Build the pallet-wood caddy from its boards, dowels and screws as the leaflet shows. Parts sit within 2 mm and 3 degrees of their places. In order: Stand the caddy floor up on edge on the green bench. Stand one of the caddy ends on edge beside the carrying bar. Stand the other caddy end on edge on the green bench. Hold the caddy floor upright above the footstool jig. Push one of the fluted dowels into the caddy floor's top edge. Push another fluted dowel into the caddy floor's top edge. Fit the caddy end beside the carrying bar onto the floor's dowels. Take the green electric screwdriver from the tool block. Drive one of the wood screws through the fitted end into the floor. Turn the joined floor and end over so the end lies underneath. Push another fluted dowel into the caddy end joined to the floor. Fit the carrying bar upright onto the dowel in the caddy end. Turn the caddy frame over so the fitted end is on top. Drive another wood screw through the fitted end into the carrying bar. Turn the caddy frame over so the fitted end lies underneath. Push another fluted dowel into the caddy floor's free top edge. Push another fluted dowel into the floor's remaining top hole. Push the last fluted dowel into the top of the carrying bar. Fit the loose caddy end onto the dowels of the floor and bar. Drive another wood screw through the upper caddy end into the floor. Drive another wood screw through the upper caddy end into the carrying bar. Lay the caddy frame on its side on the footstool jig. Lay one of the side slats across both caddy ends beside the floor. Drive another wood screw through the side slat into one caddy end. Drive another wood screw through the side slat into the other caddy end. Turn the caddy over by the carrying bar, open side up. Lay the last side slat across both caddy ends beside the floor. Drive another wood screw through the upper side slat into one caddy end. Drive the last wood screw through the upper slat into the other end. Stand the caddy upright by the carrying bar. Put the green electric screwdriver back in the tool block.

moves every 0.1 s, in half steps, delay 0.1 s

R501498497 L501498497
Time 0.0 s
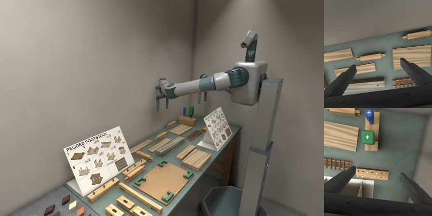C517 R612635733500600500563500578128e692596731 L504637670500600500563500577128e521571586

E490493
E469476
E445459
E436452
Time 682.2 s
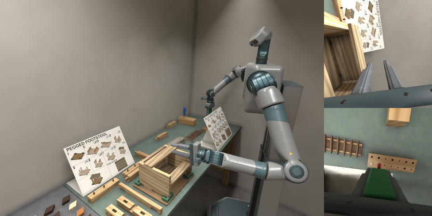C517 R622668697499600500560500580042e688548709 L515637496420511558492401507034e650630431

R501476497
R499476498
R499476498
R501472497
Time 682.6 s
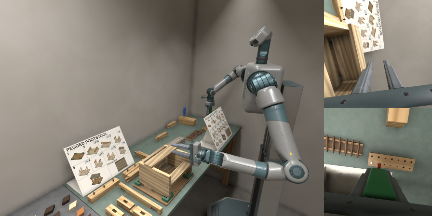C517 R622664697499600500560500580042e691547709 L515637496420511558492401507034e650630431

R501470497
R503462497
R501458497
R501462497
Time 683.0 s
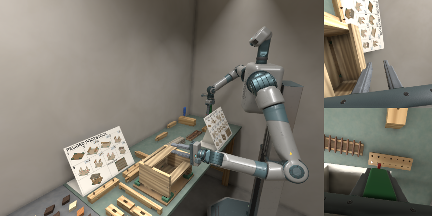C517 R623658697499600500560500580042e694546708 L515637496420511558492401507034e650630431

R501470497
hold
hold
hold
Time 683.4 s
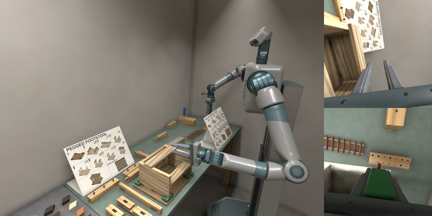C517 R623655697499600500560500580042e696545708 L515637496420511558492401507034e650630431

hold
R489492491499500498500
R474488483
R445482467499502496500
R425476455498504494500e412506520
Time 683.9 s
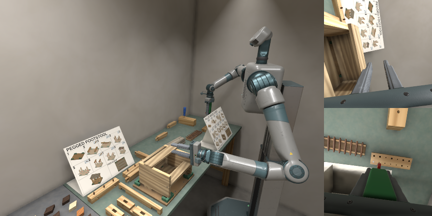C517 R620654696500600500560500580042e694545708 L515637496420511558492401507034e650630431

R408470441498504492500e388502519
R402466437499504492500
R402466430
R405466427499502496500
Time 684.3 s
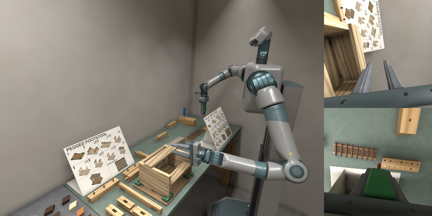C517 R604650686505600499562498578042e676546711 L515637496420511558492401507034e650629431

R406466423499502498500
R408466422499502498500
R409466418499502498500e375494483
R408466416e375490477
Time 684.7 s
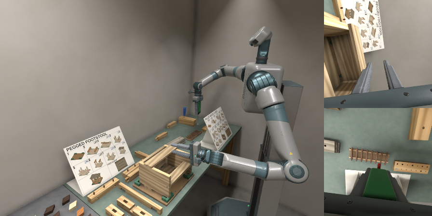C517 R588645673507600499563496577042e656547711 L515637496420511558492401507034e650629431

R409466412
R411466411
R415468410501500502500
R419468410
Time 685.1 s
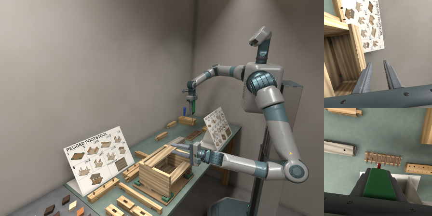C517 R571640658507600499564496577042e635545706 L515637496420511558492401507034e650629431

R423470409503500501500e390490451
R425470409501500504500e398486449
R425470409
R427468408502500506500
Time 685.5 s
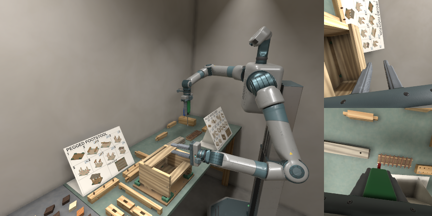C517 R556635641506600500564496577042e612543696 L515637496420511558492401507034e650629431

R430470405
R434470404502498506500
R435472401e412488427
R437472402502498506500 L502498499
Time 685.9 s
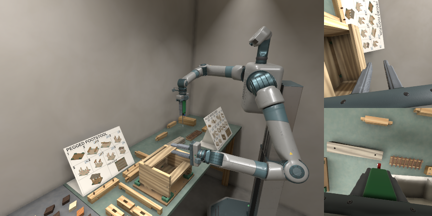C517 R545631626504600501563496577042e600543687 L515637496420511558492401507034e650629431

R441470399
R441470395502498506500
R444468390
R445470387499498504500e430486407
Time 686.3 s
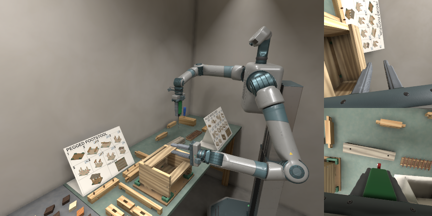C517 R534626608502600502563497578042e586540674 L515638496420511558492401507034e650629431

R448468384499498504500
R454468382499498504500
R460470382499498504500
R465470383
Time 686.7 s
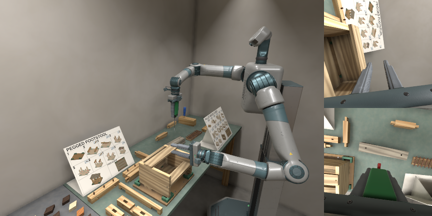C517 R524621585500600503562498579042e572538652 L515638496420511558492401507034e650629431

R469470384e457488398
R475470382497498503500
R481470382
R488470382
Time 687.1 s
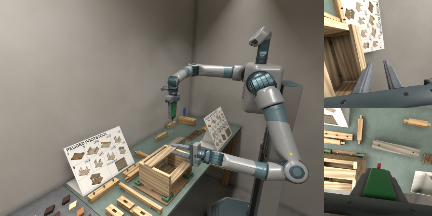C517 R519617567499600502561499579042e566537639 L515638496420511558492401507034e650629431

R494470382
R501472384498500501500e482490397
R507480391e486494402 Le496500501
R511488402497498499500e490498411
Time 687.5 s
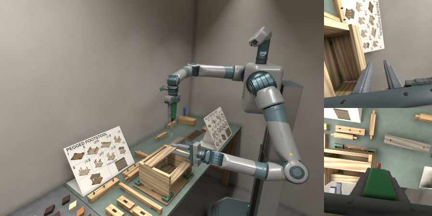C517 R517613546499600501561499579042e562536621 L515638496420511558492401507034e650629431

R510506427
R509526455
R506532479
R505528494
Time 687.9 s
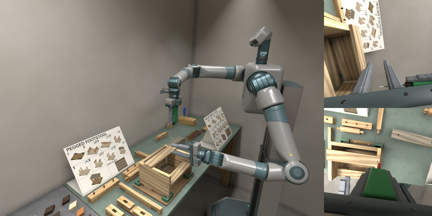C517 R519615534500600501560499580042e560536608 L515638496420511558492401507034e650630431

hold
hold
R504498501
hold
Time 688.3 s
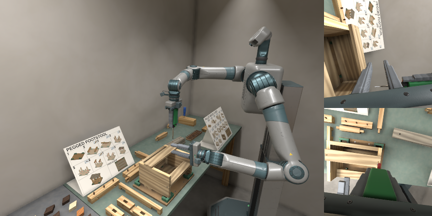C517 R519618534500600500560500580042e560539607 L515638496420511558492401507034e650630431

hold
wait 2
R504496505
R506496506
hold
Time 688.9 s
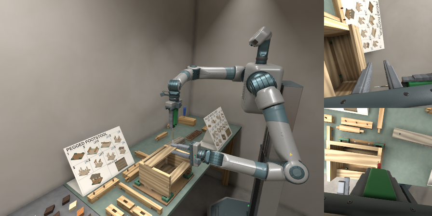C517 R519618534500600500560500580042e560539607 L515638496420511558492401507034e650630431

hold
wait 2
R503500501
R503506503
R503514503
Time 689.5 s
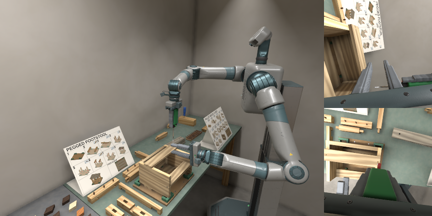C517 R519618534500600500560500580042e560539608 L515638496420511558492401507034e650630431

R505522503
R505524503
R503524503
R503520501
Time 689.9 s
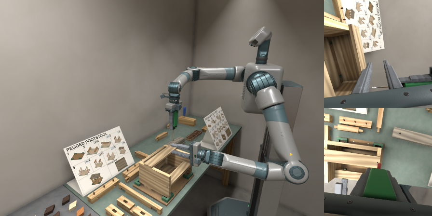C517 R519622534500600501560500580042e560542608 L515638496420511558492401507034e650630431

R503516501
R504512501
R503512503
R503512503
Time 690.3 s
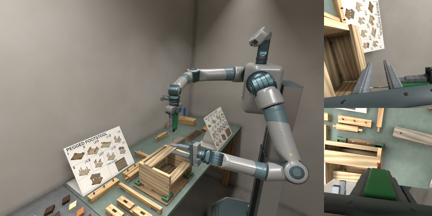C517 R519627534500600500560500580042e560545608 L515638496420511558492401507034e650630431

R503512503
R503508501
R504504501
R504502501
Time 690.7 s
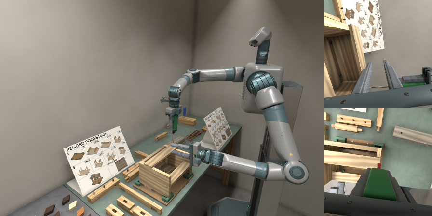C517 R519629535500600500560500580042e560546608 L515638496420511558492401507034e650630431

hold
hold
hold
R503504501
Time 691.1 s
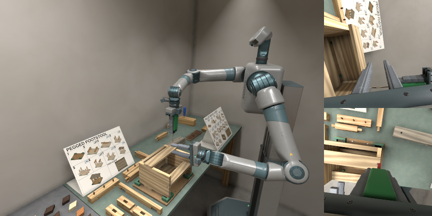C517 R519629534500600501560500580042e560546607 L515638496420511558492401507034e650630431

R503510501
R503514501
R503518503
R503514501
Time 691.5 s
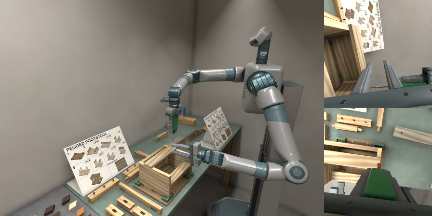C517 R519629534500600500560500580042e560547607 L515637496420511558492401507034e650630431

R503516501
R501518502
hold
hold
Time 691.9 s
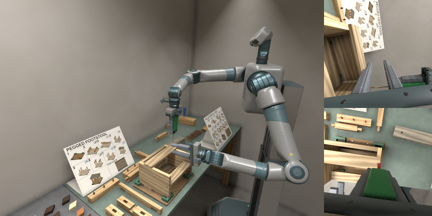C517 R519629534500600500560500580042e560547607 L515637496420511558492401507034e650630431

R501520504
hold
hold
hold
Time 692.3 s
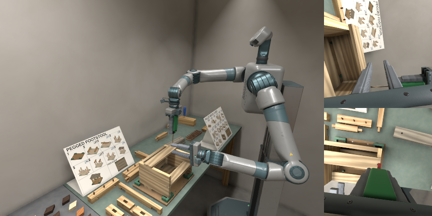C517 R519630534499600501560500580042e560547607 L515637496420511558492401507034e650630431

hold
R505518503
R505518503
R505518503
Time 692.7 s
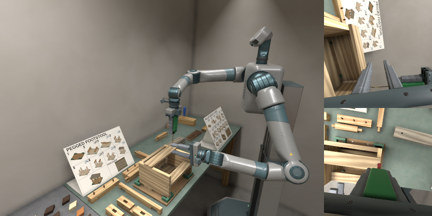C517 R519630534499600501560500580042e560547607 L515637496420511558492401507034e650630431

R505518503
R505518503
R505518503
R505518503
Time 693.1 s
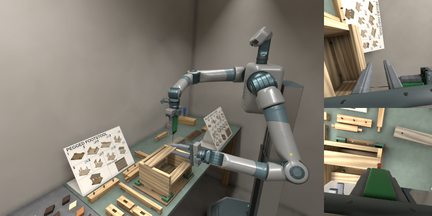C517 R519630534499600501560500580042e560548607 L515637496420511558492401507034e650630431

R505520503
hold
hold
hold
